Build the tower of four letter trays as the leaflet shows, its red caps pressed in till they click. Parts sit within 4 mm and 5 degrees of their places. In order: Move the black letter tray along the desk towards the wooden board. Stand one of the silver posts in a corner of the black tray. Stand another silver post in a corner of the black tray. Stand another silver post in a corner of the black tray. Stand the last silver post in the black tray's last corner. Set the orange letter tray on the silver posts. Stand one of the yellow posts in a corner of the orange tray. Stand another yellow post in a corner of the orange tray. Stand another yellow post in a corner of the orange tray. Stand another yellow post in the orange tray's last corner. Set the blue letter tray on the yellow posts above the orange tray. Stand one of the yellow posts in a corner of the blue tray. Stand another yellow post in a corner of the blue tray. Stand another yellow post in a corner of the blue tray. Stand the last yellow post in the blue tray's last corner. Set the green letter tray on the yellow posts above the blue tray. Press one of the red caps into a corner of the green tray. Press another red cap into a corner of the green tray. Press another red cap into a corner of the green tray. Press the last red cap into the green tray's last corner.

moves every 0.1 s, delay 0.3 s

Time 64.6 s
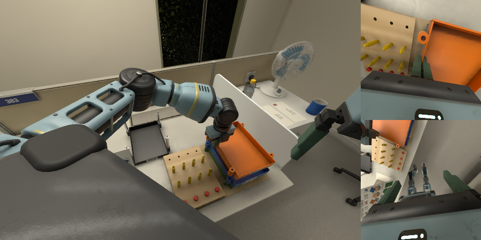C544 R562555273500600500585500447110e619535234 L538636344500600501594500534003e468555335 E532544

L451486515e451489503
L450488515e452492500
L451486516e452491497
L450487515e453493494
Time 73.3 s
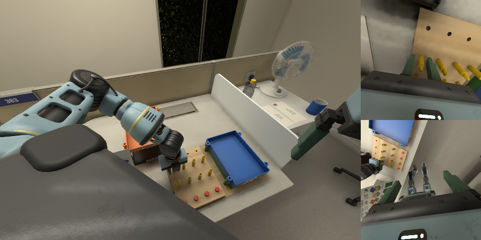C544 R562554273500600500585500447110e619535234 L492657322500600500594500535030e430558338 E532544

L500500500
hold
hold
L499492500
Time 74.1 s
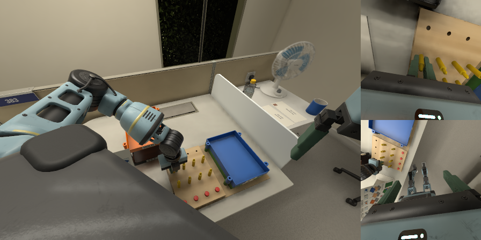C544 R562555273500600500585500447110e619535234 L491656322500600500594500535013e430558338 E532544

L477460519
L474460523e463478487
L473462524
L470466525499499501500
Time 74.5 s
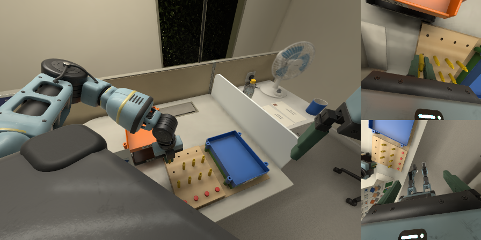C544 R562554274500600500585500447110e619535234 L486639327501600500594499535013e420550336 E532544

L467470528
L464477531
L462485533
L461493534e477502483
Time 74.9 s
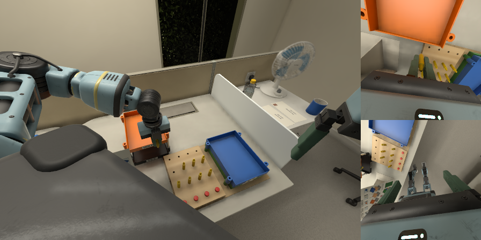C544 R562554273500600500585500447110e619535234 L473623338501600500593500536013e403542329 E532544

L461497535e484502487
L461499535
L461500534
L461499535
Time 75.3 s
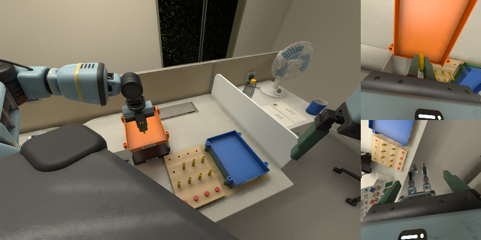C544 R562554274500600500585500447110e619535234 L457617353501600500593499536013e391543321 E532544

L460500535
L461499534
L462499534500500500500
L467500529e505497505
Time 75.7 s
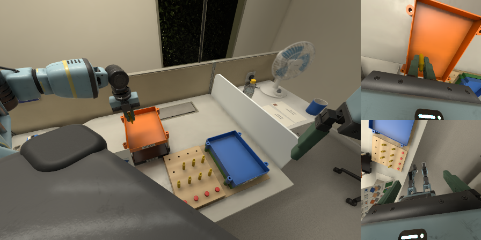C544 R562554273500600500585500447110e619535234 L439617368501600500593500536013e386545317 E532544

L474499523
L485499514
L495500505
hold
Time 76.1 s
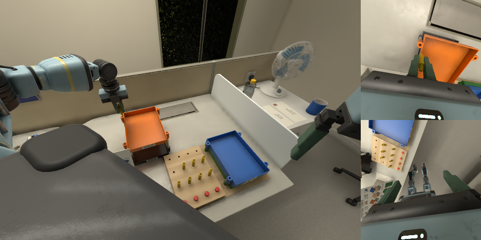C544 R562554273500600500585500447110e619535234 L424617382501600499593499536013e386545317 E532544

hold
L501511500499500500500
L502521501498500500500
L501523501
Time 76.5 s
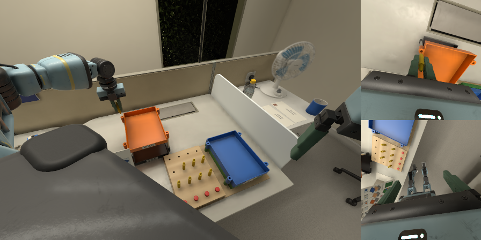C544 R562555274500600500585500447110e619535234 L421617385500600500593500535013e387545318 E532544

L501519500
L500511499
L500503500
hold
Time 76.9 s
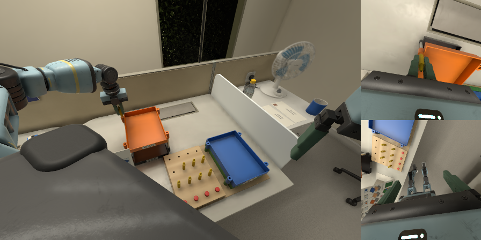C544 R562555274500600500585500447110e619535234 L422625385500600498593500536013e389546320 E532544

hold
L500502500499500500513
hold
hold
L500499500
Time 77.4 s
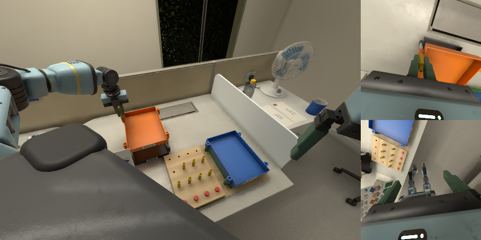C544 R562555274500600500585500447110e619535234 L422626385500600498593500536013e390546321 E532544

L500497500
L500486500
L501473499500500500504
L505461496
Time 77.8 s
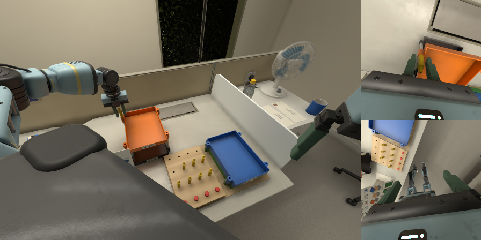C544 R562555274500600500585500447110e619535234 L422627385500600497593501536026e390546321 E532544

L511457491
L525472482e495493495
L538493473500500500500e498495498
L544507469501500500500e502498502
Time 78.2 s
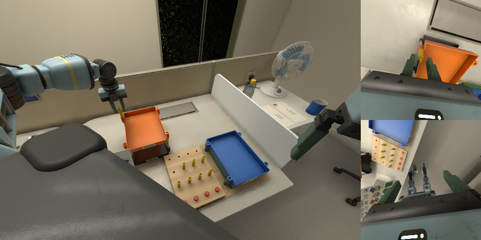C544 R562555274500600500585500447110e619535234 L423616384501600498593500536030e388545319 E532544

L544512469
L544513469
L545514469
L545513469500500500500
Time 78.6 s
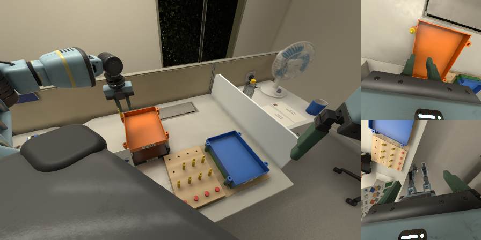C544 R562554273500600500585500447110e619535234 L437610373500600499593500535030e387543318 E532544

L544513469e523493516
L545513469
L545513469
L544516469500500500500
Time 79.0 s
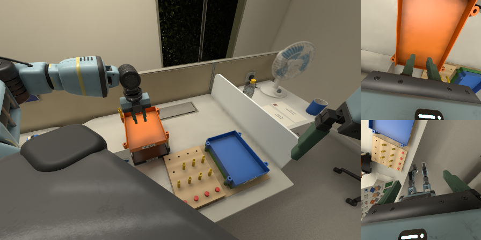C544 R562554273500600500585500447110e619535234 L457615360500600499593500536030e392542322 E532544

L543517470501500500500
L542522470e542503518
L540526472e544506516
L538529473e545511513
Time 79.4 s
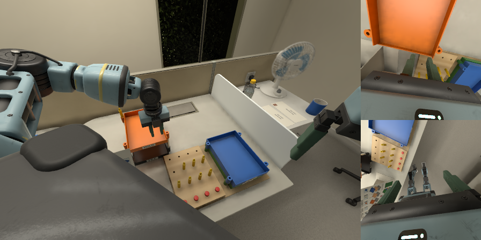C544 R562555274500600500585500447110e619535234 L476622346500600499593501536030e406541331 E532544

L537529475501501499500e544514510
L529529479e538516506
L520525485
L511513493
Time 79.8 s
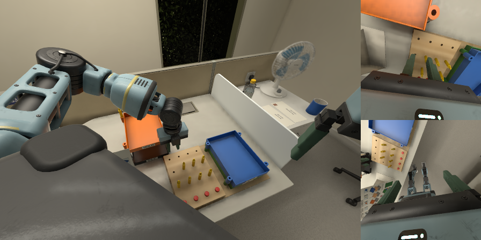C544 R562554273500600500585500447110e619535234 L491631335499600499593501536030e425543338 E532544

hold
hold
hold
L500500500
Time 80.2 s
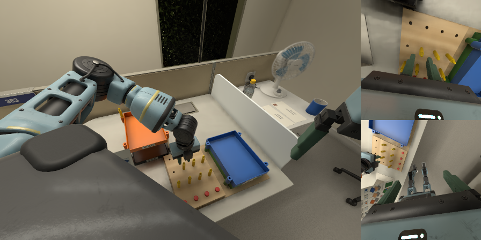C544 R562554274500600500585500447110e619535234 L503642326499600500594501535030e438550340 E532544

hold
L500507500
L500520501
L500530501
L500533501
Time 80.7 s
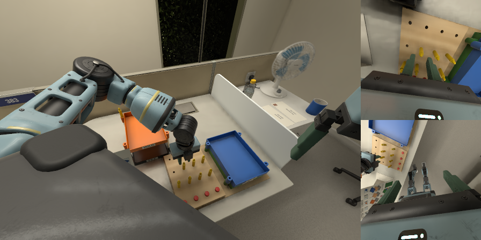C544 R562555274500600500585500447110e619535234 L503643326500600500594500535030e438550340 E532544

L500526501
L500514500
L500505500
hold
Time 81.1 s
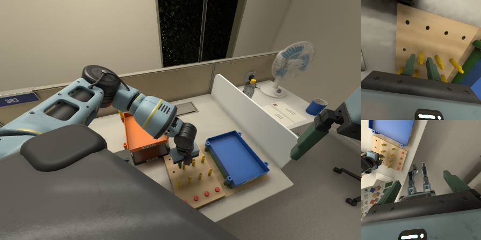C544 R562555274500600500585500447110e619535234 L503652327500600500594501535030e441556339 E532544

hold
L500500500500500500470
hold
hold
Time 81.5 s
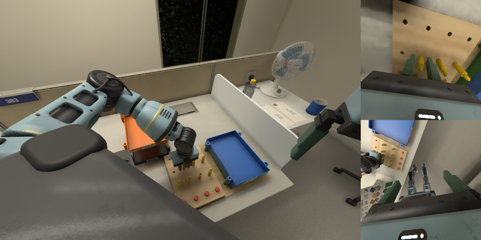C544 R562554274500600500585500447110e619535234 L503658327500600500594500535030e442559339 E532544

hold
L500498500
L499490500
L499480502e495485502
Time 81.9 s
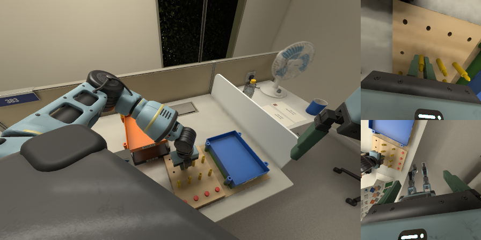C544 R562555274500600500585500447110e619535234 L503658327500600500594500535013e442559339 E532544

L496470508e490479502
L492463516e482477500
L488461524e476477498
L485462530e475478497
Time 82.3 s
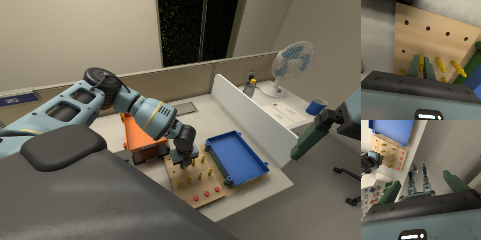C544 R562555274500600500585500447110e619535234 L503655327500600500594500535013e440556339 E532544

L483465533
L483466536
L481469538
L480474540
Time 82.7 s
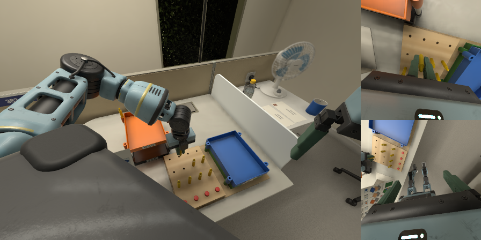C544 R562555274500600500585500447110e619535234 L498637337500600500594500535013e431546339 E532544

L479480542500499501500
L478484544e492495497
L478489545500500500500e495497498
L478493546e499500500
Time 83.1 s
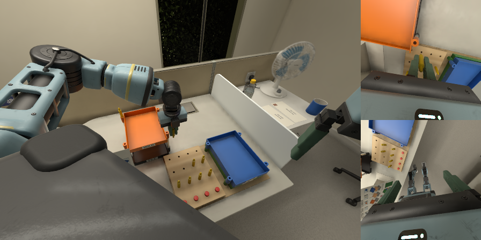C544 R562554273500600500585500447110e619535234 L490624354500600500594500535013e421541336 E532544

L477497546e504504502
L478497547500500500500e508505503
L478497546e512505504
L478499544e516507505
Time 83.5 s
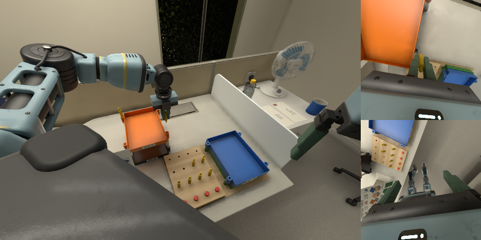C544 R562555273500600500585500447110e619535234 L481619374500600500594500535013e418540336 E532544

L482497538
L487498529
L492499516
hold
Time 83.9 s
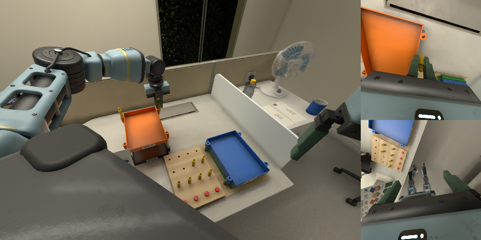C544 R562554273500600500585500447110e619535234 L471618394500600499594500535013e423542337 E532544

hold
hold
L500511500
L500521501501500500500
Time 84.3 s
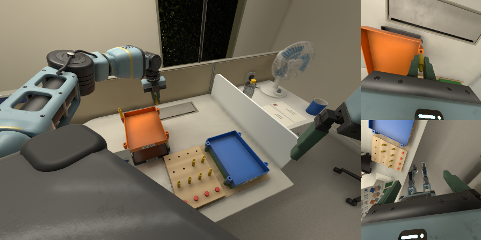C544 R562555273500600500585500447110e619535234 L467617402500600500594500535013e428544338 E532544

L500523501
L500519500
L500511500
L500503500
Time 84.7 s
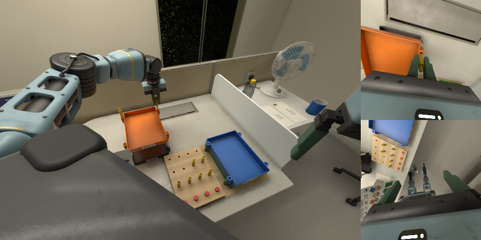C544 R562555274500600500585500447110e619535234 L467622402500600500594500535013e428547338 E532544

L500501500
hold
L500501500500500500513
hold
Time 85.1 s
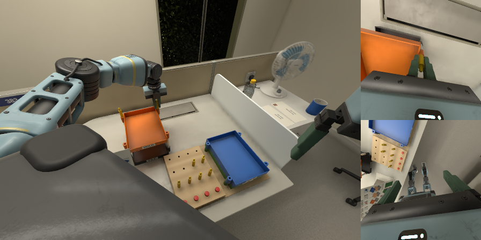C544 R562554274500600500585500447110e619535234 L467626402500600501594500535013e429549339 E532544

hold
hold
L500498500
L500488499
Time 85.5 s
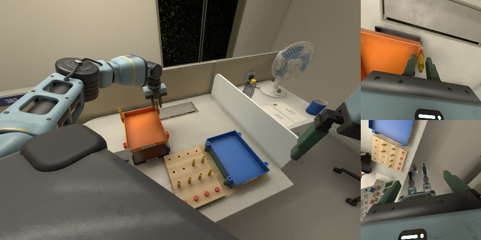C544 R562555274500600500585500447110e619535234 L467627402500600501594500535026e429549338 E532544

L501477496500500500504e493485499
L505470485e485479496
L509472472e478480494
L512485462e476486493
L513503455e478494493
